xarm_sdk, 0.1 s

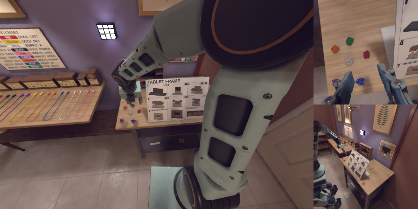R 431 280 192, 37 6 -93, 17 -99 0, 48. Base. Camera -1 137 655, 67 2 -74, 3 -100 0
arm.set_servo_cartesian([431.1, 280.3, 191.9, -179.9, -22.0, 9.7])
arm.set_gripper_position(296)
base.move(0.0, 0.0, 0.0)

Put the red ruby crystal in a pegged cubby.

arm.set_servo_cartesian([431.1, 280.3, 172.5, -179.9, -22.0, 9.7])
base.move(0.2, 0.1, 0.0)
